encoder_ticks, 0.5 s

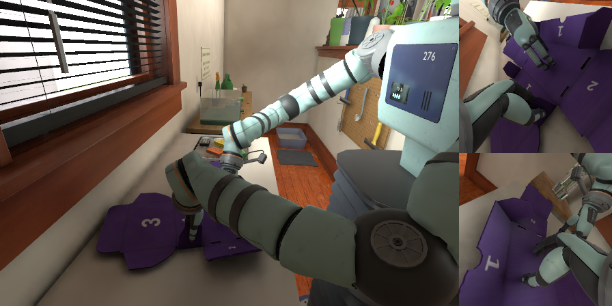R joints 51 30 -59 86 82 -59 -5, 468 -3 23, 0 0 -100, 27 96 0, 46, tips 9 14 105, 18 72 105, 3 74 107. L joints 50 34 -46 77 89 -73 -22, 540 112 35, 7 14 -99, -23 96 12, 0, tips 13 -34 103, 17 -43 105, 4 -42 105. Torso joints 257. Base. Camera 433 537 424, 6 -92 -40, -100 -8 2
2630,2390,1379,3030,2976,1374,1995,46,9,14,105,18,72,105,3,74,107,2621,2431,1527,2921,3057,1217,1803,0,13,-34,103,17,-43,105,4,-42,105,257,0,0,2048

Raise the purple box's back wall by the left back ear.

2624,2398,1379,3046,2964,1374,2014,52,13,8,105,18,72,106,4,72,106,2639,2417,1534,2865,3139,1175,1661,0,18,-64,85,15,-22,93,4,-29,97,258,0,0,2048
